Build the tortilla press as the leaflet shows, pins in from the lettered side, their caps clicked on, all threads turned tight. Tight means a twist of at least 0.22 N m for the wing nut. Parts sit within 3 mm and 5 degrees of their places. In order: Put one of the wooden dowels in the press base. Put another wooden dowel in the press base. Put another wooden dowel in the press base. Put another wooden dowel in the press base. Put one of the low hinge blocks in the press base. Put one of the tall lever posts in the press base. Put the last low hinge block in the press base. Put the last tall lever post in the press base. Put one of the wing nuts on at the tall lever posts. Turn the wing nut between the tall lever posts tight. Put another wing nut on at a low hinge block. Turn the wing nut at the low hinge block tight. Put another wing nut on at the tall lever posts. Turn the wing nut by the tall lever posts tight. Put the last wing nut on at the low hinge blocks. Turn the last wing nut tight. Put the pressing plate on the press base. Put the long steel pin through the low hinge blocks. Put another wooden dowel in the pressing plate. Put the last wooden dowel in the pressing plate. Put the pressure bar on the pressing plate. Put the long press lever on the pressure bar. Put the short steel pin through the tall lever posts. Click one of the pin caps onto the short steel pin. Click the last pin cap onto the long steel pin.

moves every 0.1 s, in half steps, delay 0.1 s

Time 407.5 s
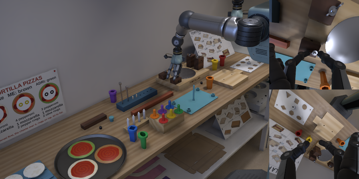C528 R663653734500600500486500401025t500478644i523601631m500521646r477598633e733566716 L559708692499600499555502584020t500520646i523398629m500482647r477402633e565599627

hold
Lt500496499m500503499
Lt500496498m500504499
Lt500495498
Lm500504498
L501498498t500495498
Lm500505498
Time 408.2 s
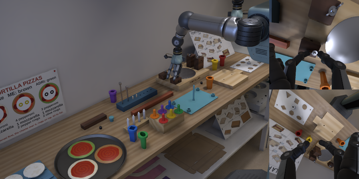C528 R663653734500600500486500401025t500478644i523601631m500521646r477598633e733566716 L559708692499600499554502584019t500519645i523398629m500482647r477402633e565599627

L499498497t500495498
Li500500501
Lt500494498i500502502m500510497r500498499
L499498497500518500500t500491497i500506505m500514495r500502502
L501498496500550500500i500506505r500505504e503504502
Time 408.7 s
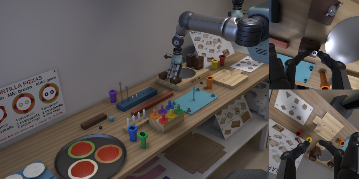C528 R663653733500600500486500401025t500478644i523601631m500521646r477598633e733566716 L559708693499600498558502581018t500519645i523400631m500483647r477401633e565599627

L502498497500572500500i500506505r500507505e502508501
L502498497500578500500t500492498i500506505m500512496r500507505
L502498497500562500500i500507505m500511496r500506504
L502498497500532500500t500493497i500507504r500506504
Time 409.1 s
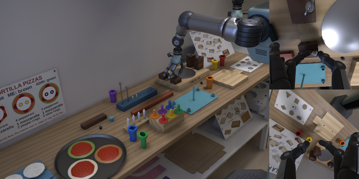C528 R663653734500600500486500401025t500478644i523601631m500521646r477598633e733567715 L559708693498600499590502544019t500519645i523407637m500483647r477409639e565598627

Lt500493497i500507504m500511496r500506503
Lt500493498i500507504m500510497r500504502
Lt500493498i500507504r500503501
Lt500492498i500507504m500512496r500504502
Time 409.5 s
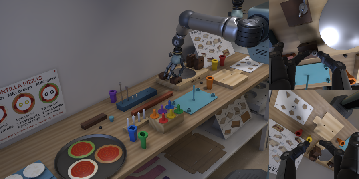C528 R663653734500600500486500401025t500478644i523601631m500521646r477598633e733567715 L559708693498600499591502542019t500519645i523416642m500482647r477415642e565598627

Li500506503r500505502
L501498496500496500500t500494497i500502501m500511496r500502501
L501498496500482500500t500498499i500491495m500505498r500491495
L501498496500472500500t500503499i500483490m500499499r500486492
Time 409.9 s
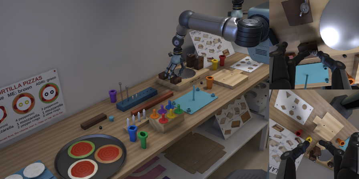C528 R663653734500600500486500401025t500478644i523601631m500521646r477598633e733567715 L559708693499600499586502551018t500518645i523415642m500482647r477414641e565599627

L501498496502466501500t500505500i500483489m500497500r500483489
L501498496502474501500i500487491m500496500r500487490
L499498494500488500500i500492493r500491493
Lm500499500
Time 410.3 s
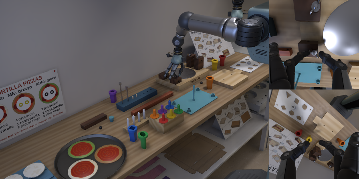C528 R663653733500600500486500401025t500478644i523601631m500521646r477598633e733567715 L559708693498600499577502564026t500523645i523400631m500479646r477400632e565600627

hold
hold
R504510493500494500500t500496500m500504500 L498478489500496500500
R509526490500488500500t500492500m500508500 L494458477501490498500
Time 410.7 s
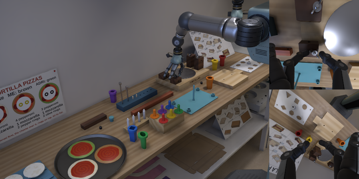C528 R663654733500600500487500401027t500477645i523601631m500522646r477598633e733567716 L559706692498600498576502565027t500523645i523398629m500479646r477399630e564599626

R515558486500474500500t500489500m500510500 L489450463501472498500
R516588484500462500500t500488500m500511500 L484454448500452500500
R515604486500456500500t500488500m500512500e497538515 L482458444500442500500
R515606486502454501500t500488500m500512500e494546515 L480460443501440498500
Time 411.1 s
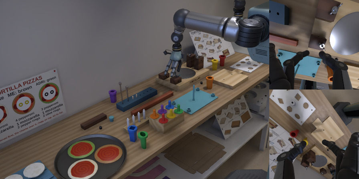C528 R667674731500600499517499401054t500464645i523601631m500536647r477598633e735574718 L555695681499600499548502588027t500523645i523398629m500479646r477399630e555593616

R515606486502454501500t500487500m500512500e498564518 L480462441501440498500
R515604486500456500500e498574518 L481462439501440498500
R516604487500456500500e498574513 L481462439501440498500e470480448
R515604486502456501500e500574510 L481464439498440499500e476474450
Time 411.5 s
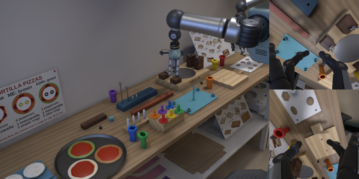C528 R669694728501600499545499411074t500454645i523601631m500545647r477598633e735589721 L551688671500600499510501599027t500523645i523398629m500479646r477399630e546589602

R515602486502458501500e498574506 L481464439498440499500e480468451
R513596487500462500500 L483464440501440498500e481472446
R510572492500476500500 L481462439501440498500e482476442
R503542495 L479464438500442500500e486474445
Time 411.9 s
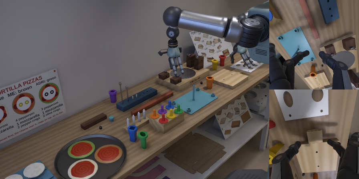C528 R672716727501600500567499426075t500453645i523601631m500546647r477598633e733601722 L547680656500600500460500592027t500523645i523398629m500479646r477399630e541583589

R501520496 L479464438500440500500e489474444
R502508497 L480464441500440500500e489484444
R501502498 L480464441498440499500e494478445
R499500497 L480464441499442497500e496476445
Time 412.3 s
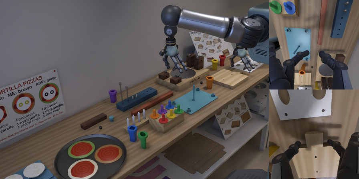C528 R672718726500600500567500426075t500453645i523601631m500546647r477598633e732602723 L542672644500600500424500565027t500523645i523398629m500479646r477399630e539577575

L483464440501442498500e498482443
L481466439500440500500e502478443
R501498498 L481464439500440500500e504480447
L481462439500442500500e504488447
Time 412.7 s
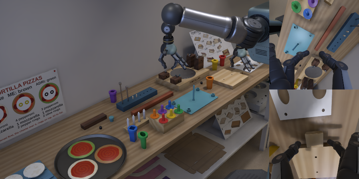C528 R672718726500600500567500426075t500453645i523601631m500546647r477598633e732603723 L538665632500600501405500531027t500523645i523398629m500479646r477399630e539573561

L481464439498444499500e507484447
L480464441498452499500e510484449
L484464446500472500500e510490453
L487468455500490500500e509490462
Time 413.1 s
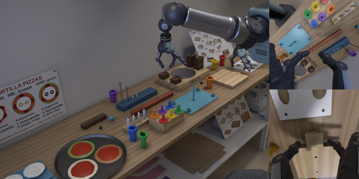C528 R672718726500600500567500425075t500453645i523601631m500546647r477598633e732603723 L534657619500600501400500497027t500523645i523398629m500479646r477399630e540570548

L494480474e506490485
hold
hold
hold
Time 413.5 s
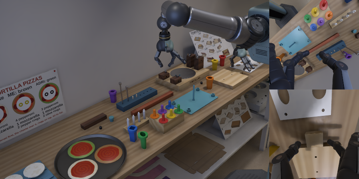C528 R672718726500600500567500425075t500453645i523601631m500546647r477598633e732602723 L533655617501600500400501497027t500523645i523398629m500479646r477399630e541569545

hold
hold
R501498496
R499498494
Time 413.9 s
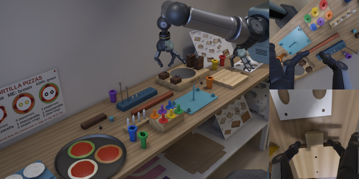C528 R672718726500600500567500425075t500453645i523601631m500546647r477598633e732602723 L533655617501600500400501497027t500523645i523398629m500479646r477399630e541569545

hold
R501498498
hold
L502498497
R503506499
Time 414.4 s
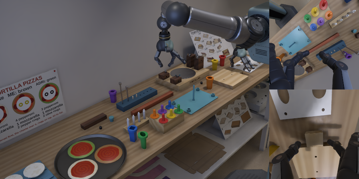C528 R672718726500600500567500425075t500453645i523601631m500546647r477598633e732602723 L533655617501600500400501497027t500523645i523398629m500479646r477399630e541569545

R504520501
R504530501502502501500
R503532499e496528499
R503526499e501526498
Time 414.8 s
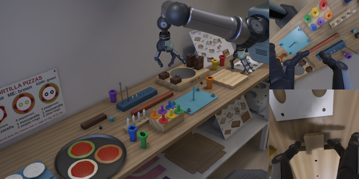C528 R672725726500600500566500425075t500453645i523601631m500546647r477598633e731606723 L533655617501600500400501497027t500523645i523398629m500479646r477399630e541569545

R504518498e498520499
R501510498
hold
hold
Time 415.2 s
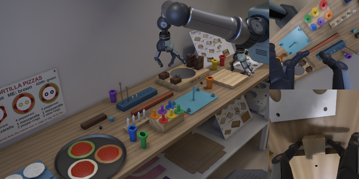C528 R673727726500600501566500425075t500453645i523601631m500546647r477598633e731609723 L533655617501600500400501497027t500523645i523398629m500479646r477399630e541569545

hold
Rt500504500i500502498m500496500
Rt500506500m500495500
Rm500495500
Rt500505500i500502498m500495500
Rt500505500m500495500
